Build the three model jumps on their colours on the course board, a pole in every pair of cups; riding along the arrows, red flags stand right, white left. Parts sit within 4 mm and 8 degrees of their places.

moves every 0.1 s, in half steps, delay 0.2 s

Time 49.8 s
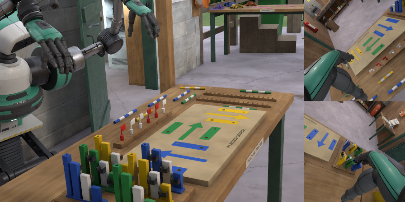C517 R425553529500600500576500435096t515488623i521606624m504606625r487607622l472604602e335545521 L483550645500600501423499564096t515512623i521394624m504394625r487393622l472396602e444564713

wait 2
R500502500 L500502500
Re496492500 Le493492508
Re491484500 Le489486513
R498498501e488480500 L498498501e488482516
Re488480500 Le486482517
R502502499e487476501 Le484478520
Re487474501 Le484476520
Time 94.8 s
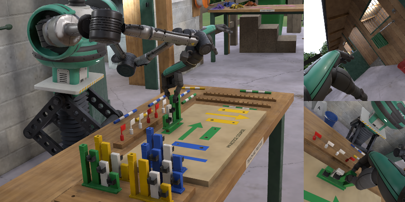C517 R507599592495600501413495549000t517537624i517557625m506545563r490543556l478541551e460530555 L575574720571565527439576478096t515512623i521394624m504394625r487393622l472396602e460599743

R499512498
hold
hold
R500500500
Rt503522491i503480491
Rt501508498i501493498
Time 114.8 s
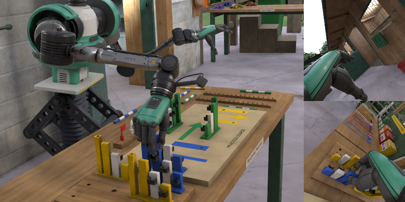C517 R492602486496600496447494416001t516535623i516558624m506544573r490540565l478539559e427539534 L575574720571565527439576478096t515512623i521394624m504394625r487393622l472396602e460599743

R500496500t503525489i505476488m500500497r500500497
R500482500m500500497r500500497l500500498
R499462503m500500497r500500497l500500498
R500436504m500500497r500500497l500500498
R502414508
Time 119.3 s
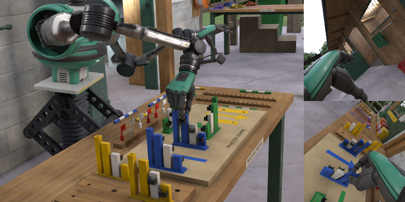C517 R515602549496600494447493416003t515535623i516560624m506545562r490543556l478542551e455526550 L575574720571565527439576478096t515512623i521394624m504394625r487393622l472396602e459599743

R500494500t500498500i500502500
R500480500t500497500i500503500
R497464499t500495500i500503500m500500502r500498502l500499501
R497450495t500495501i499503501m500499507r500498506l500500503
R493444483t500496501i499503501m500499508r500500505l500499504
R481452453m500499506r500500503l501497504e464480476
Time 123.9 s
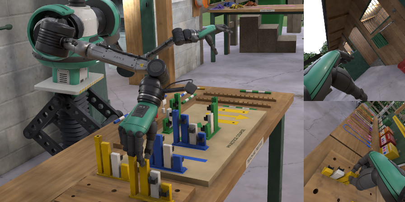C517 R484602472496600497446495416000t515535624i517556625m507544572r490540564l479539557e426533534 L575574720571565527439576478096t515512623i521394624m504394625r487393622l472396602e460599743

R501432506499496498500m500500497r500500497l500500498
R504412511500490500500i506472486m500500497r500500497l500500498
R511400524500482500500e472472499
R520398537500474500500m500500497r500501497l500501498e472470499
R530406554500464500500
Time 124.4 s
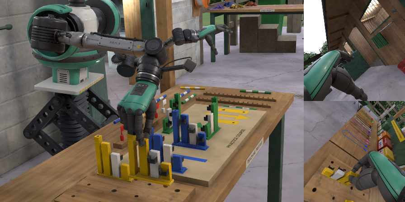C517 R486581475497600496455496411000t515536623i516556625m507544567r490540559l479540554e421528533 L575574720571565527439576478096t515512623i521394624m504394625r487393622l472396602e459599743

R538420568499456503500t504527488i506471485m500500497l500501498
R545434582498448501500m500500497r499501499
R549450589500442500500
R554462594502436499500
R555472595500430500500m500501499r500501499l500501499e488496500
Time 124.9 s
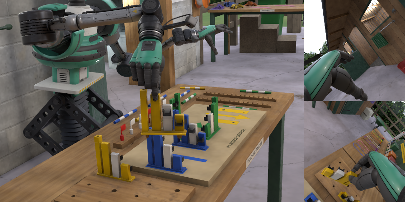C517 R498563495499600495499495400000t515536623i516556625m507544563r490542557l478541551e414525533 L575574720571565527439576478096t515512623i521394624m504394625r487393622l472396602e459599743

R556482597500426500500e487492501
R557490599502424499500
R557496599503422501500
R556500597503420501500
R556500597502420499500
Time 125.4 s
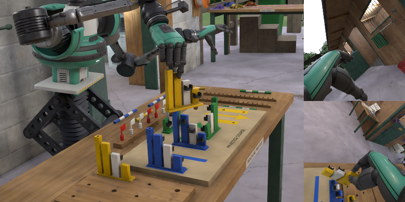C517 R513560521501600496563497422000t515536623i516556625m507545562r490542556l478542551e412524533 L575574720571565527439576478096t515512623i521394624m504394625r487393622l472396602e459599743

R556500597502420499500
R556500597502420499500e526486506
R557502596502420499500
R557502596502420499500
R558504598504422500500
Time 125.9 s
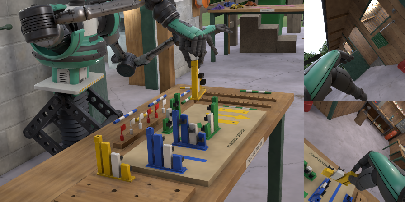C517 R526560544502600498597498477000t515536623i516556625m507545562r490542556l478542551e419521534 L575574720571565527439576478096t515512623i521394624m504394625r487393622l472396602e459599743

R561508599504424500500
R561514599504426498500
R558524598502430499500e591508537
R557534596502434499500e591514546
R555548591503440501500e590528551
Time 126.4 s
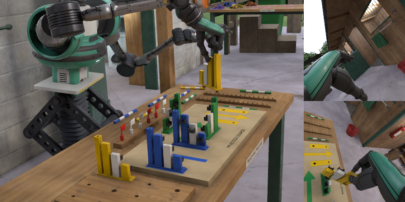C517 R543563573501600502586498550000t515536623i516556625m507545562r490542556l478542551e439521540 L575574720571565527439576478096t515512623i521394624m504394625r487393622l472396602e459599743

R549564585503448501500e587540555
R541580571502456499500e575546553
R534590557502464499500e560546551
R522594536502476499500
R512590521502484499500
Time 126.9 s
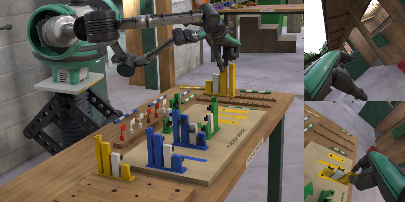C517 R555583592499600504558498581000t515536623i516556625m507545562r490542556l478542551e460531554 L575574720571565527439576478096t515512623i521394624m504394625r487393622l472396602e459599743

R505572509499490498500
R502548504
R500524500
R500508500500500500500
hold
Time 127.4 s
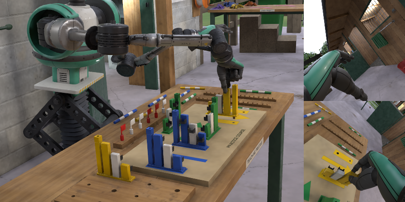C517 R556597594499600504553497585000t515536623i516556625m507545562r490542556l478542551e464540559 L575574720571565527439576478096t515512623i521394624m504394625r487393622l472396602e459599743

hold
R496502497502500499500
R494506497504502498500
R495508498
R498508501
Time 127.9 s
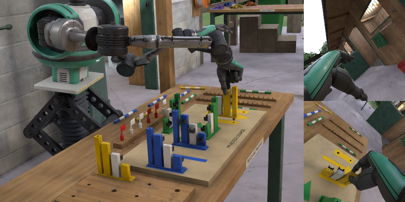C517 R555597593500600505553496585000t515536623i516556625m507545562r490542556l478542551e463540558 L575574720571565527439576478096t515512623i521394624m504394625r487393622l472396602e459599743

R501508502
R502510504
R501514502
R499518498
R499512498
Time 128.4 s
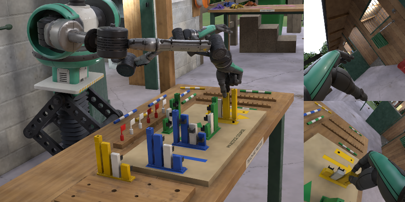C517 R555601594500600505553496584000t515536623i516556625m507545562r490542556l478542551e464542558 L575574720571565527439576478096t515512623i521394624m504394625r487393622l472396602e459599743

hold
hold
hold
R497500499t502514495i503485494 L494498481
R497502499t501500500i500499500 L487502459
Rt500499500i500501500 L480512435
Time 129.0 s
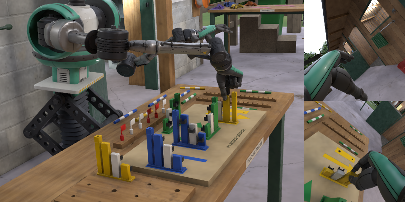C517 R555602594500600505553496584000t515536624i516557625m507545562r490542556l478542551e463543558 L574574719571565527439576478096t515512623i521394624m504394625r487393622l472396602e459599742

R500498500t500499500i499501500 L478524423e501518461
Rt500499500i499502500 L480544431e492518468
R500494500t500501500i500500499e502490499 L487560452e481516478
R500478500t500495499i499506499m500500502r500499501l500499501 L494558476e478510489
R498460501t500493500i499508500r500497503 L497542490e483504498
